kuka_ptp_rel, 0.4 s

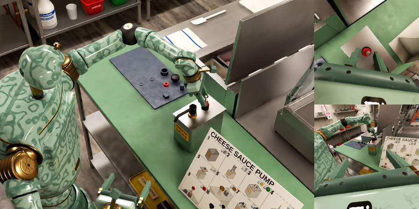R joints 43 46 8 108 -91 103 -72, 437 -249 351, 17 97 -19, 98 -16 11, 110. L joints 114 44 -103 82 -115 83 10, 636 280 211, 41 -4 -91, -9 -100 0, 41. Torso joints 329. Base. Camera 641 -960 1450, -11 69 -72, 99 15 -1

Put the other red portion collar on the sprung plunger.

R: PTP_REL {A1 0.09, A2 -0.02, A3 -0.14, A4 -0.15, A5 -0.04, A6 0.00, A7 -0.08}
L: PTP_REL {A1 3.45, A2 10.45, A3 -1.56, A4 12.94, A5 -5.40, A6 3.26, A7 8.76}
L: GRIP(41.1)
